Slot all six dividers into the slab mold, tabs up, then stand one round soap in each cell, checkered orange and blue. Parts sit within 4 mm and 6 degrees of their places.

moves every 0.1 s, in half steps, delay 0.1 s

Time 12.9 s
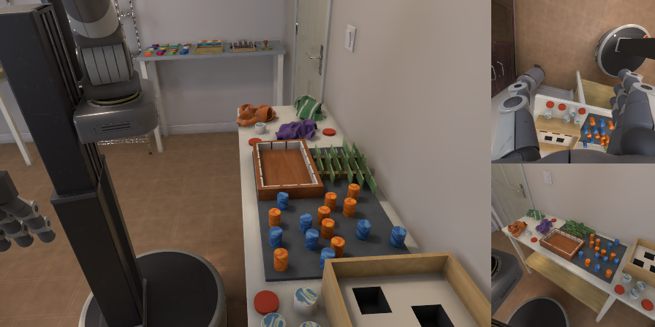C532 R427585315500600500474500597153t500408676i530590678m500590678r470590678e432480407

hold
Ri500503499r500503499
Ri500513494r500513494
Ri500520490r500520490
Ri500528483r500528483
Ri500522485r500522485
Ri500512490r500512490
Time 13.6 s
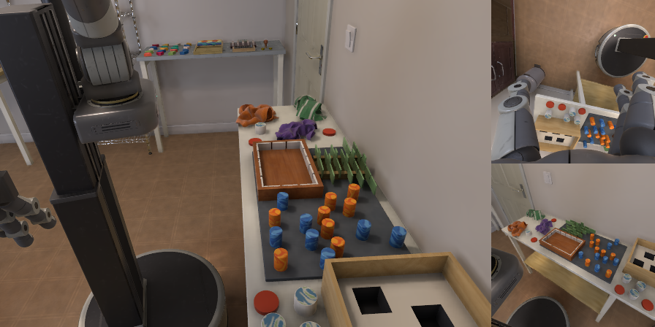C532 R427585315500600500474500597153t500407676i530618663m500590678r470618663e432480407

Ri500506494r500506494
Ri500504496r500504496
Rt500501500i500505495m500499500r500505495
R511500515t500509500m500491500
R528498534t500512500m500488500
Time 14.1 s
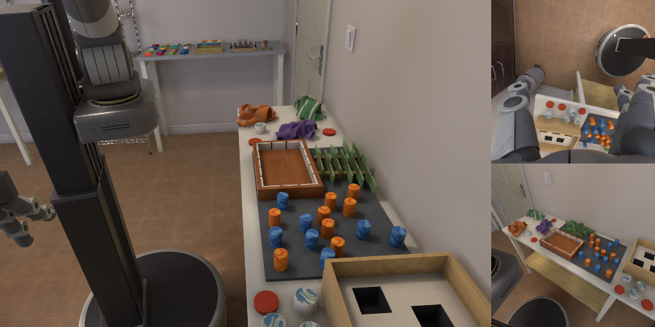C532 R428585316500600500474500597153t500410676i530620661m500587679r470620661e433479407

R544496557t500511500m500489500
R557496575500502500500t500509499m500490499
R563496580t500508499m500489499
R565498582501504502500t500507499m500489499
R565498582t500506500m500488500
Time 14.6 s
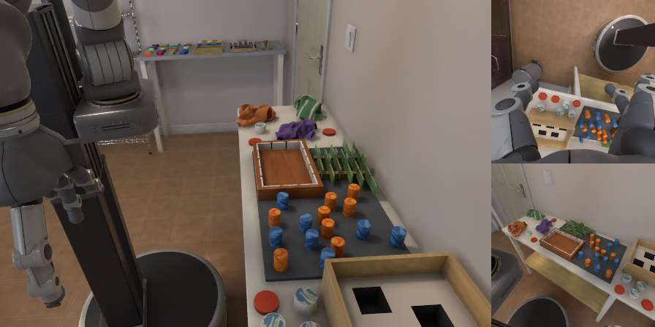C532 R443585335500600499476501597120t500425676i530619662m500568678r470619662e436470423

R565496582502504499500t500507500m500487500e494472556
R562496581502504499500t500508500m500487500e489476553
R562498581503504500500t500509500m500488500
R555498569t500509500m500488500
R540498548500502500500t500509500m500488500
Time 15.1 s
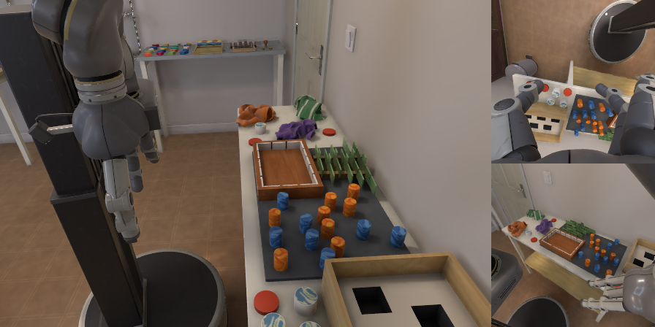C532 R460584357500600500480500598092t500435676i530619662m500550678r470619662e435464438

R526498533t500509500m500488500
R522498531t500510500m500488500
R525500531503502500500t500510500m500488500e513498521
R526500533t500510500m500490500e527500527
R526500533t500511500m500495500e529500533
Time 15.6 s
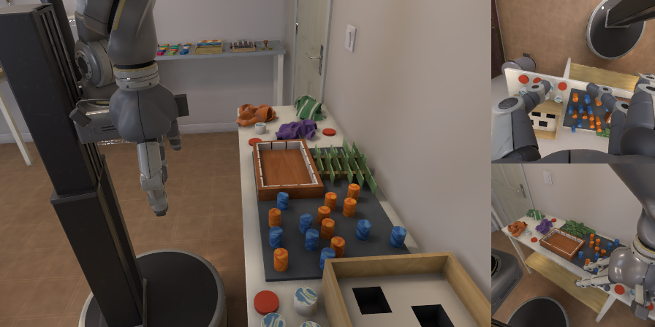C532 R467584366500600500481500598061t500448676i530619662m500533678r470619662e437463445

R526500533t500512500m500496500e528500534
R526498533500502500500t500512500m500498500e528500534
R526498533t500512500e526502536
R529500536500502500500t500501500m500499500e527504537
R531500539t500503499i500504496m500494499r500504496e529506540
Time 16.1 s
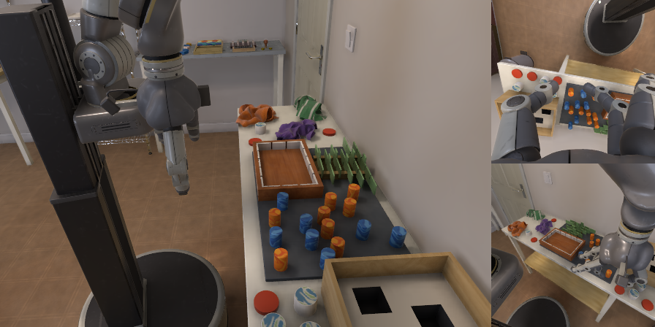C532 R475583376500600500483500598043t500463676i530619662m500529678r470619662e444463455

R533500542500502500500t500505499i500505495m500500501r500505495e530506545
R533500545t500505500e531510546
R539498551500502500500t500505500m500503500e534512554
R547498557500502500500t500501500m500500499e539518563
R550500565500502500500t500503500i500505496m500501500r500505496e542524571
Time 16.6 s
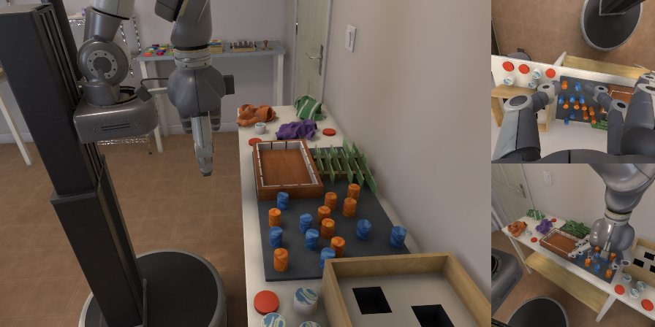C532 R486583389500600499485501599038t500467676i530619662m500528678r470619662e453466470

R556502573503504500500t500502500e543532580
R562500578503504500500i500505496r500505496e545538589
R565500582500504500500i500504496r500504496e541544594
R566502583500504500500e538552593
R565502582e536560590
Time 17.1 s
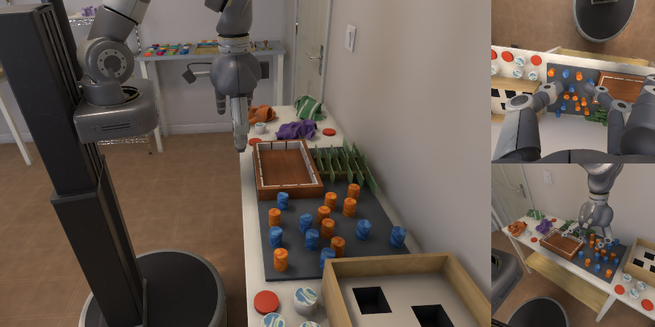C532 R503583411500600499489501599038t500469676i530624658m500529678r470624658e464478495

R563500580502504499500i500501499r500501499e532566588
R563502580e529572583
R563502580502504499500e525578578
R563502580e524582574
R563502580503504500500e522588568
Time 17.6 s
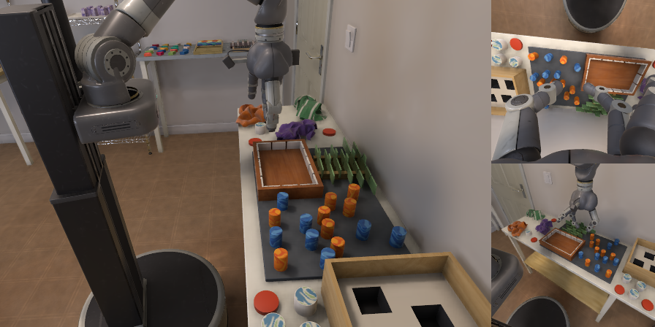C532 R521583434500600499492501600037t500469676i530625657m500529678r470625657e472499519

R563502580e521592559
R563502580500504500500e518596551
R563502580500504500500e517592540
R563504580e515590531
R564504577503502500500e517584520
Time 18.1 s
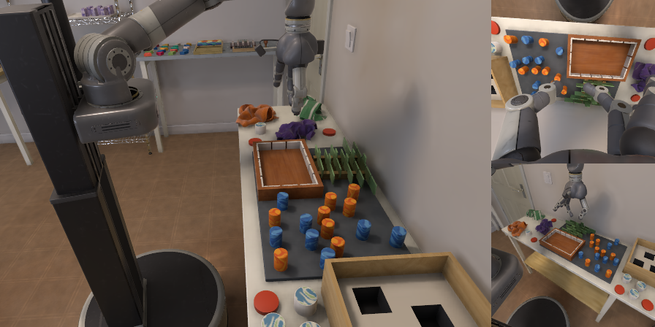C532 R538583457500600499495501600037t500469676i530625657m500529678r470625657e476525533

R559502571e515578514
R547502557502502499500e512558506
R531502539e508538501
R515500517e506516498
Re505502496
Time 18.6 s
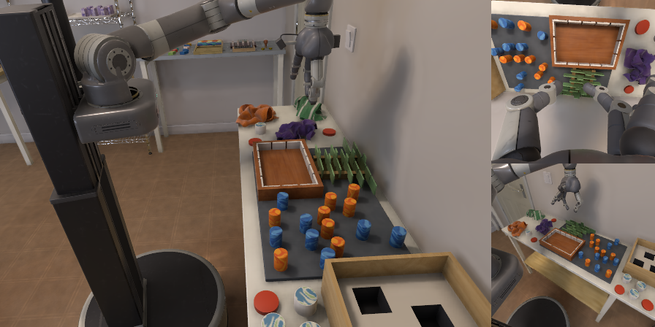C532 R549584471499600499497501600037t500469676i530625657m500529678r470625657e479540535

hold
hold
hold
hold
R500498497
hold
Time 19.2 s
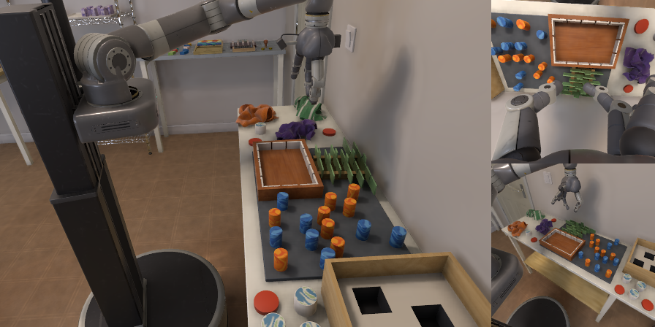C532 R549584470500600500497500600037t500469676i530625657m500529678r470625657e479539535

hold
R527500510e513518491
R555500522e531536475
R580500531500502500500e543550461
R590498536e551554448
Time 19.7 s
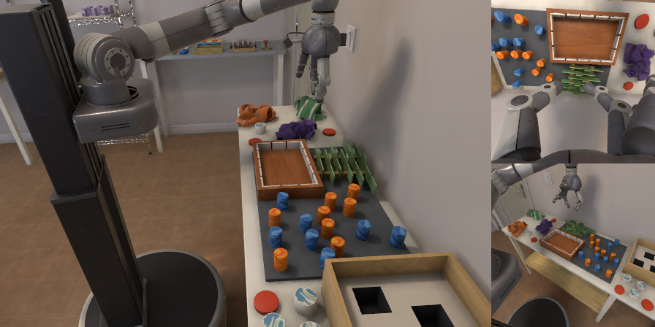C532 R558584474500600500497500600037t500469676i530625657m500529678r470625657e485546530

R594500538502502499500e553552437
R597502538e556548424
R592502537502502496500
R557502523
R519502509503500498500
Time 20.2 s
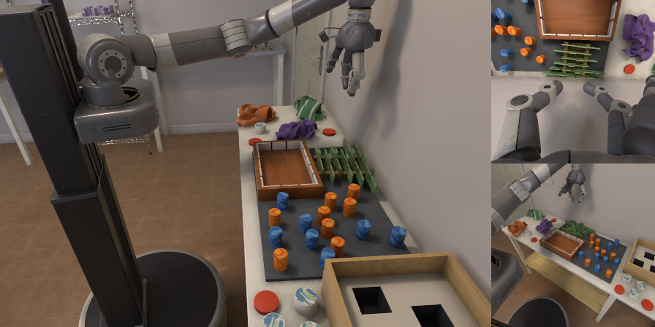C532 R583584483499600499500501600037t500469676i530625657m500529678r470625657e498556511

hold
hold
hold
R497500500500492500500
R493502500500480500500
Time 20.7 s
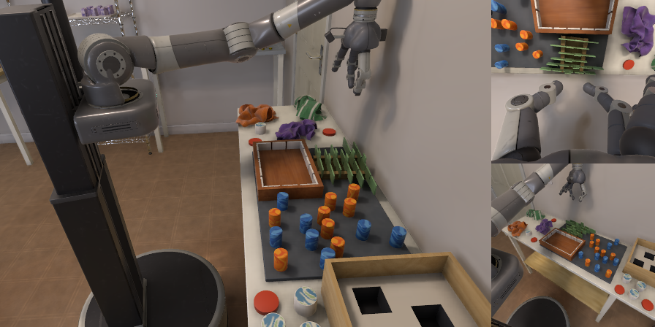C532 R583584484500600500499500600037t500469676i530625657m500529678r470625657e498556511

R488506501500462500500e486488525
R484510502500446500500
R478510504500428500500
R474514502499414498500
R474514502499408498500
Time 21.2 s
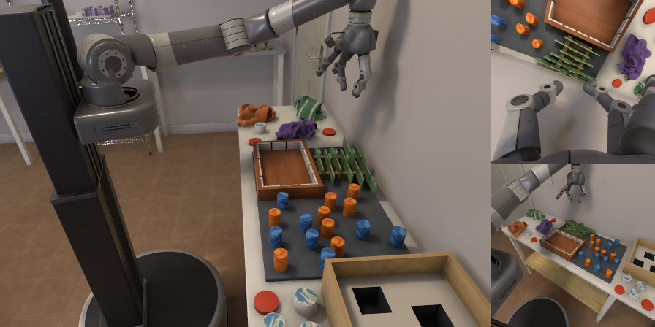C532 R579586484500600501450499586037t500469676i530625657m500529678r470625657e493552520

R477516502498408501500
R478516504498410501500e477472529
R480516503498410501500e479476525
R480514503498408501500e479472523
R481514501498408501500
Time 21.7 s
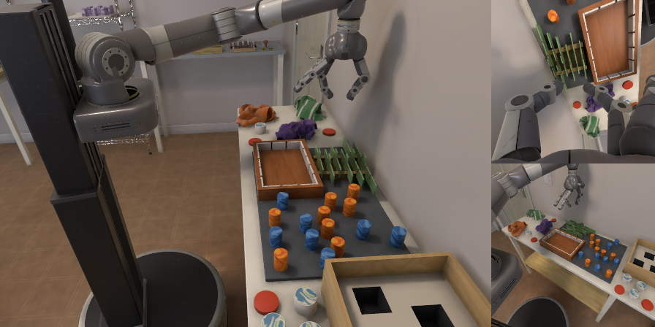C532 R573591485500600500401500515037t500469676i530625657m500529678r470625657e486544528

R481514501499408498500
R483516500500408500500
R484514502500410500500e481464509
R487514502500410500500e482464506
R487514502498408501500e484464505
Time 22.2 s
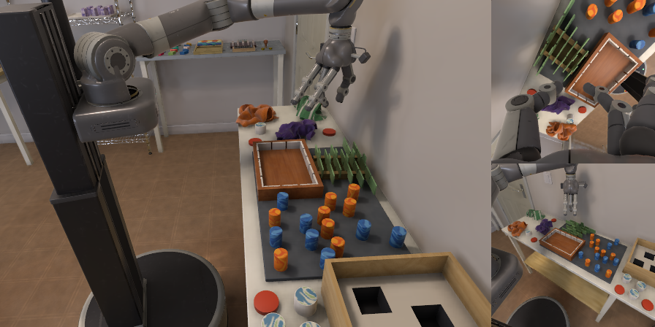C532 R568596485500600501426501432037t500469676i530625657m500529678r470625657e481533531

R488514501497408500500
R490516500499410498500
R491514501500410500500
R493514500500408500500e493462490
R494516499500408500500e493468490
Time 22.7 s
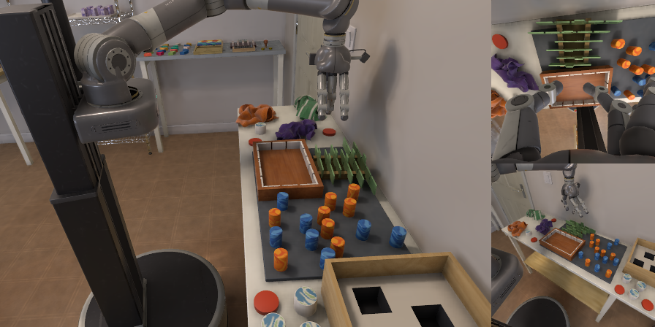C532 R565600486500600500507500400037t500469676i530625657m500529678r470625657e477522530

R494516499500410500500e495466486
R496514501500410500500
R497514500499408498500
R499516498499408498500
R499516498500410500500e501470477
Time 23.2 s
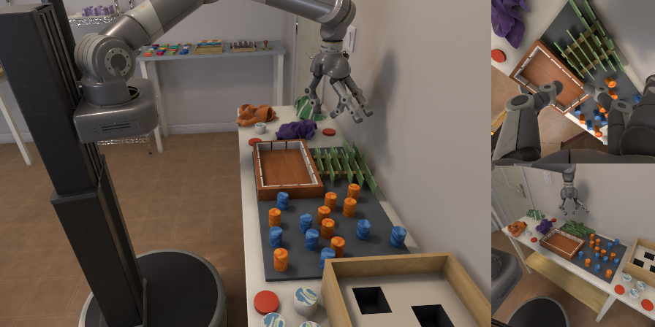C532 R564604486500600500582500443037t500469676i530625657m500529678r470625657e476511524

R500514500500410500500e502474476
R500514500500408500500e503472473
R498514501500408500500
R499516498500408500500
R500516500500410500500
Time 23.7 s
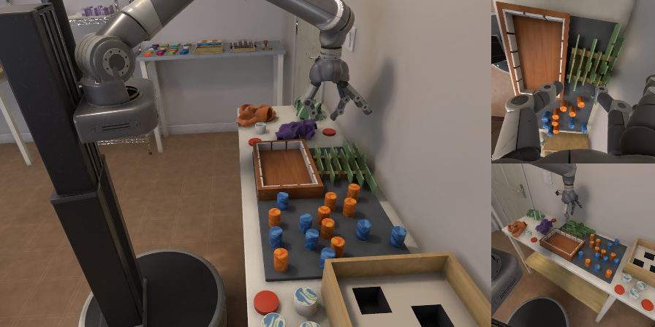C532 R564609486500600500596500529037t500469676i530625657m500529678r470625657e478503516

R500512500499424498500e502482476
R500508500499440498500e501490484
R500506500500458500500
R502504499500476500500
R500502500500488500500
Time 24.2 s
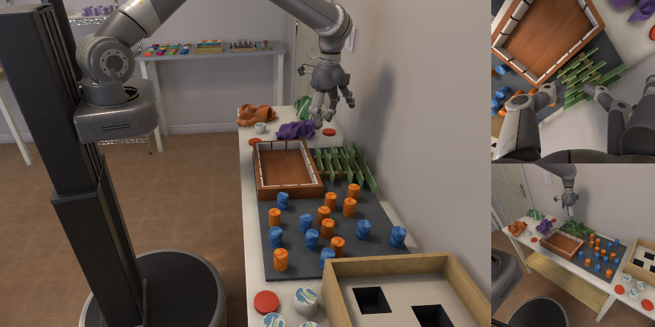C532 R564612486500600500563500578037t500469676i530625657m500529678r470625657e479500511

hold
hold
hold
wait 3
R500502500
hold
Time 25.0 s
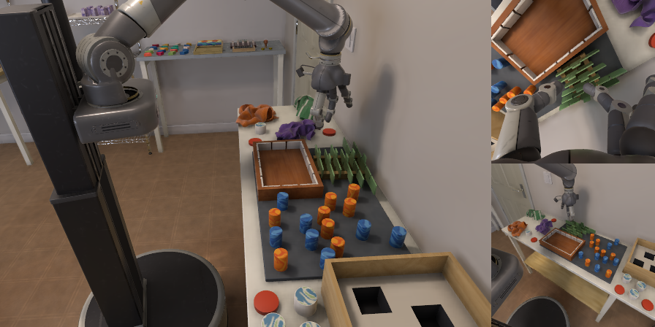C532 R564612486500600500560500580037t500469676i530625657m500529678r470625657e479499511

hold
hold
R524498502499488498500
R550498503498476497500
R567500503498464497500
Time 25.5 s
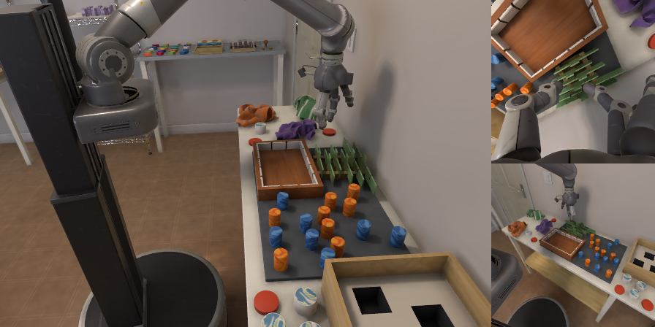C532 R569612486501600499553500585037t500469676i530625657m500529678r470625657e481502509

R572500504496454495500
R575500505498450494500e538536474
R574504506500450493500e539538472
R561524505501460494500e536542474
R546544501501470494500
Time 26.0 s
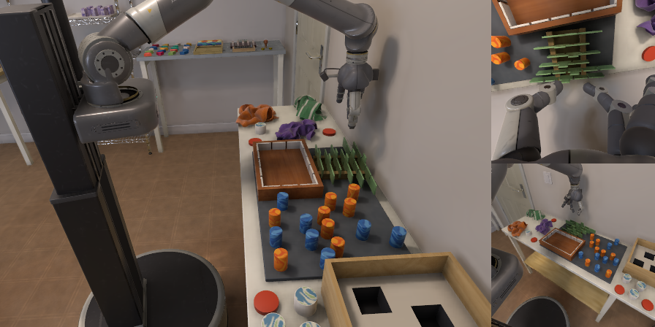C532 R589614488505600499512500599037t500469676i530625657m500529678r470625657e493513501

R524566502499484496500
R507576500
R500568500500500497500
R500550500
R499526498
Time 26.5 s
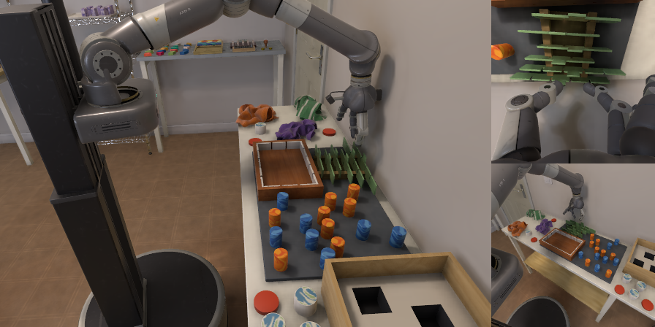C532 R592631488507600499504500600037t500469676i530625657m500529678r470625657e497523500

hold
R498498501
hold
R500502500
R500516503
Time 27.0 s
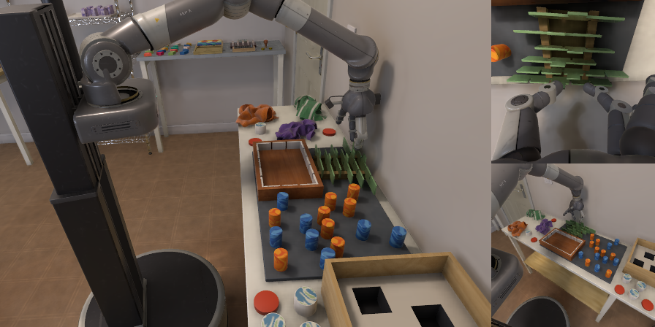C532 R592633488508600499504500600037t500469676i530625657m500529678r470625657e497523500

R497532502
R498536501
R500532500t500504500m500495500
R500522500m500494500
R500514500t500504500
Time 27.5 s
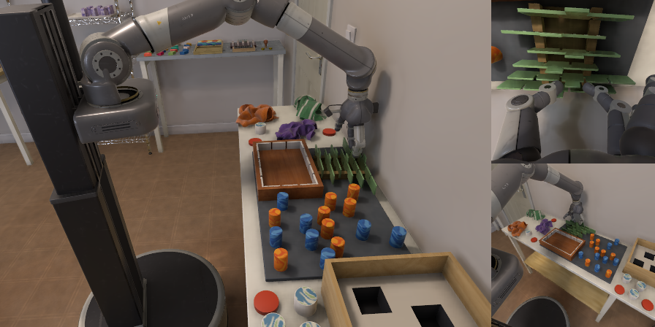C532 R592641488507600499504500600032t500471676i530625657m500526678r470625657e499527500

Rt500504500m500496500
Ri500499501m500495498r500499501
R500502500t500506498i500494506m500489496r500494506
Rt500509497i500493506m500485494r500493506
Ri500493506m500486495r500493506
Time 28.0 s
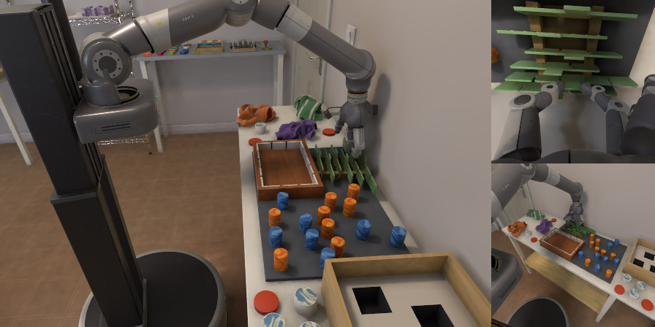C532 R592642488508600499504500600026t500474675i530621660m500522677r470621660e499528500

Rt500509497i500492506r500492506
R499496498i500492506m500486496r500492506e499502506
R499478498i500492506r500492506
R497454500i500492505r500492505
R487428499i500492505r500492505
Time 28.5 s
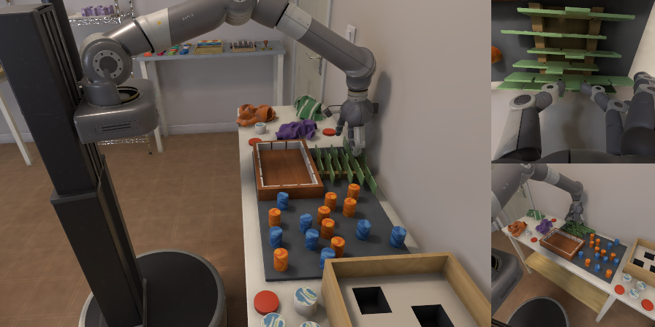C532 R592637488508600499504500600025t500474675i530610669m500522678r470610669e498525501

R472418498498498501500
R442438495i500493504r500493504e457426522
R412468492497496502500
R397488491496494501500
R396496489496496501500i500497501r500497501
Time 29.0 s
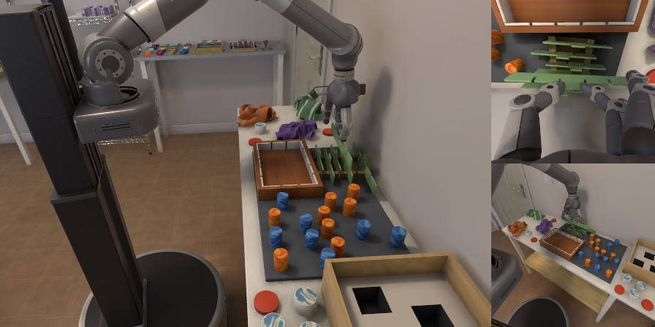C532 R574624487508600498501502600025t500474675i530600674m500522678r470600674e485503505

R396500489495496504500e445442516
R396502489495494504500i500497501r500497501e446448514
R397504491496496501500i500496501r500496501e447450509
R401508490496496501500e454458504
R428520493
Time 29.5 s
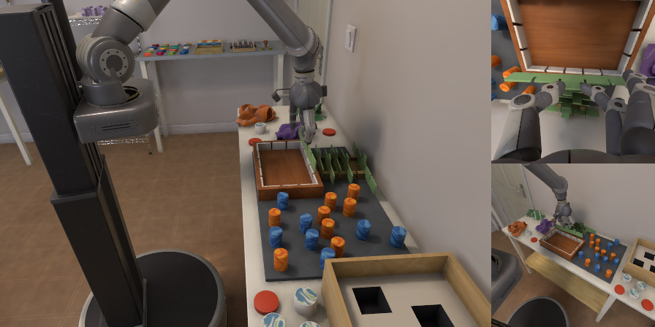C532 R545624484508600495497506600025t500474675i530595676m500522678r470595676e470488507

R460530497
R484522499
R496506498
hold
hold
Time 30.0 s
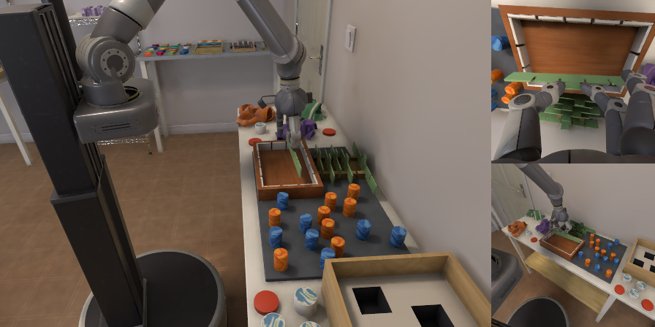C532 R539628483508600494496506600025t500474675i530594676m500522678r470594676e469488507

hold
hold
R499500498501500502500
R499502498504500502500
R498508501
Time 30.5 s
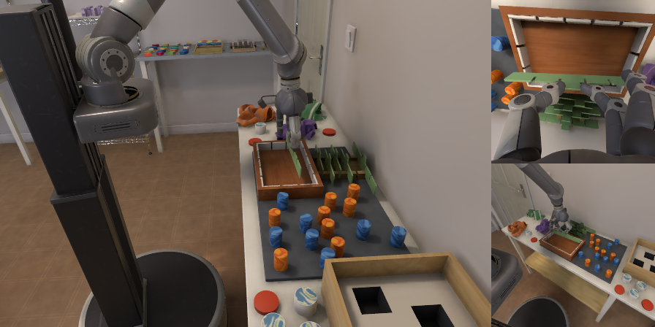C532 R539629483507600495496505600025t500474675i530594676m500522678r470594676e470488506

R499514506
R499520506
R501522504
R501520502
R500520503
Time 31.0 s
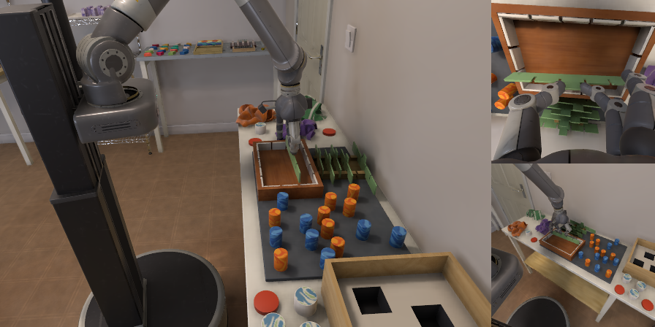C532 R539634484507600496496504600025t500474675i530594676m500522678r470594676e473490507

R499520498504500499500
R501520494510500500500
R501518494510500500500
R501516494
R499510498503500500500
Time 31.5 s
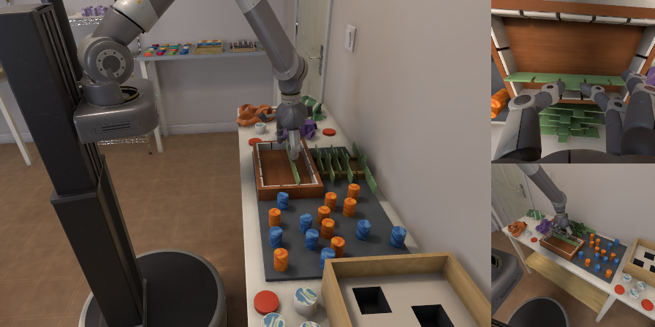C532 R539640483506600501496499600025t500474675i530594676m500522678r470594676e478492501

hold
Rt500508498m500488496
hold
Rt500506498m500491497
Rt500502499m500497499
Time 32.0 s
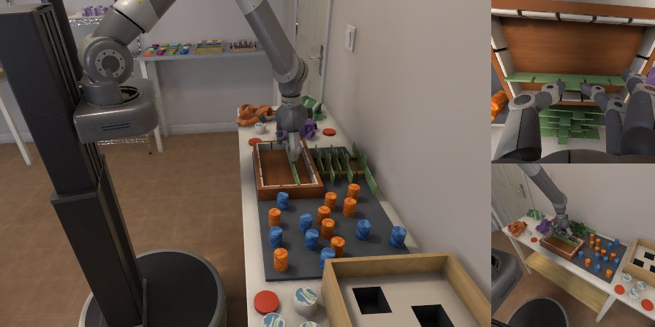C532 R539640483506600502496498600027t500473675i530594676m500523678r470594676e478492500

Rt500499500m500501500
Rt500498500m500502500
Rt500497500m500503500
Rt500496500m500503500
Ri500504498m500504500r500504498
Rt500499500i500515493r500515493
Rt500499500i500522488r500522488
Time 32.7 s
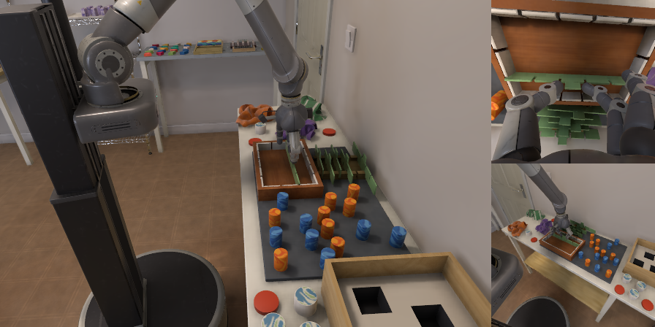C532 R539640483506600502496498600036t500469676i530599674m500528678r470599674e478492500

R500498500i500519488r500519488
R500494500i500515489m500501500r500515489
R500478500i500510492r500510492e486490508
R503460498
R522456499i500503497r500503497
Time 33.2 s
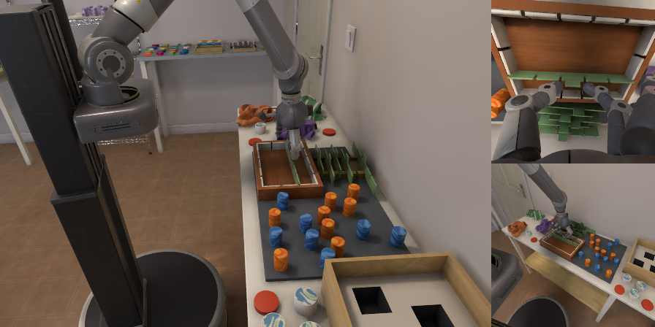C532 R540635483506600502496498600038t500469676i530623659m500529678r470623659e475490501

R548464497500500497500i500502498r500502498
R575480495500498493500
R596492492499496488500e532532496
R604498493499494488500e539540496
R606500492499494486500e542542489
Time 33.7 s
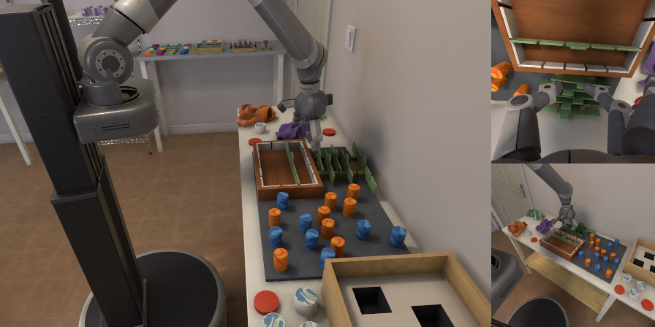C532 R561630482513599502493499600038t500469676i530624657m500529678r470624657e481495500

R606502492501494484500e541542485
R606500492501494484500
R606502492499494486500
R600506494501494487500
R579512497502496489500
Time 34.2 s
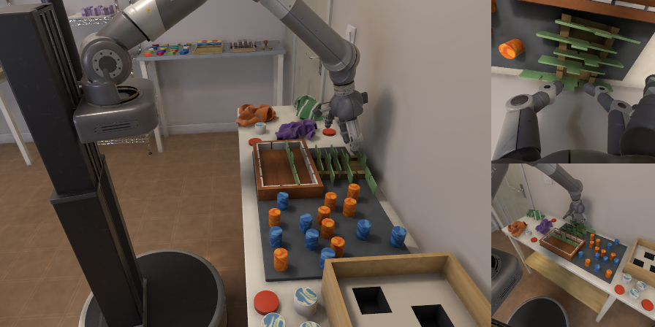C532 R590630480524597503488500599038t500469676i530624657m500529678r470624657e493509495

R556516496
R528512497
R508506501
R500500500500500497500
hold
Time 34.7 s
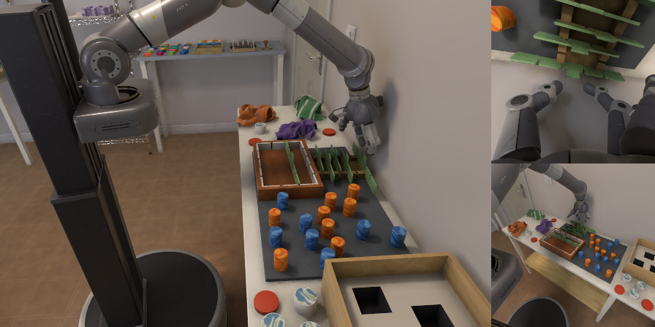C532 R598633479527596503487500599038t500469676i530624657m500529678r470624657e496515493

hold
R494518499
R490534497e504514505
R496538498
R506530501t500504500m500495500
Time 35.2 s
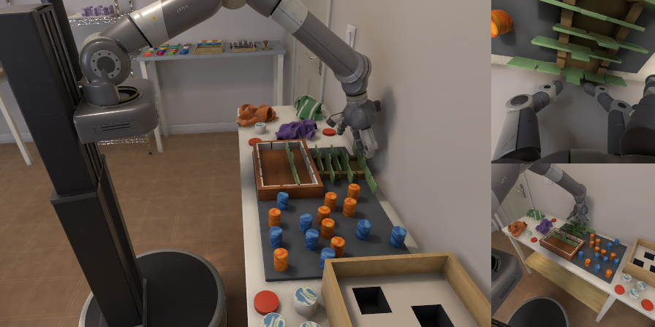C532 R597638479527596503487500599038t500469676i530624657m500529678r470624657e497517494

R506522501
R503514500t500504500m500495500
R503506500t500504500m500496500
Rt500502500i500499501m500496499r500499501
Rt500505499i500495504m500491497r500495504
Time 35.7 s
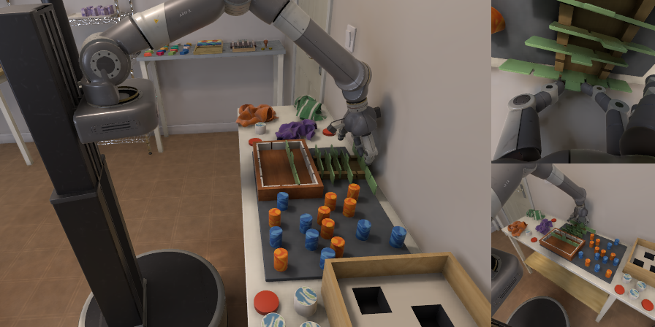C532 R598642479527596503487500599028t500473676i530624657m500524678r470624657e499520493

Rt500508497i500493506m500486495r500493506
Rt500509497i500492506m500486495r500492506
Rt500509497i500492506m500486495r500492506
R500496500i500492506r500492506
R500478500i500492505r500492505
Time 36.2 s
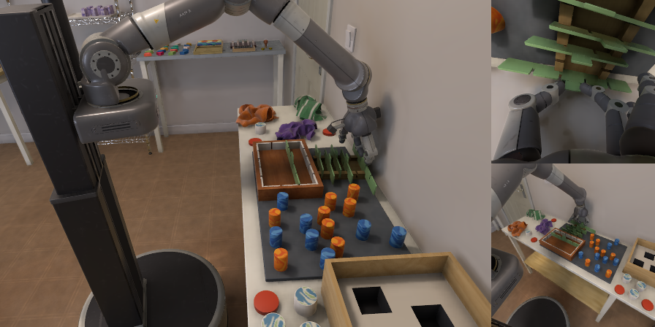C532 R598642479527596504487500599026t500474675i530614665m500522677r470614665e499520493

R497456500i500492505r500492505
R488432501i500492505r500492505
R476420500i500492505r500492505
R447436502498498501500i500492505r500492505e456430515
R418464506498496501500i500491504r500491504e449428518
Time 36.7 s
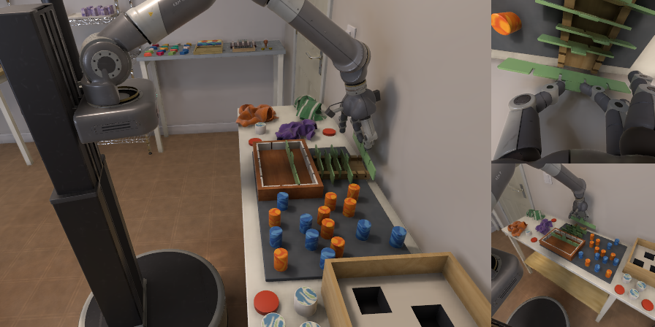C532 R592625479528596503486500599026t500474675i530602673m500522677r470602673e491505495

R403486506497496502500
R399496504
R399500504497498502500
R398502505497496502500
R398502505497496502500e450452502
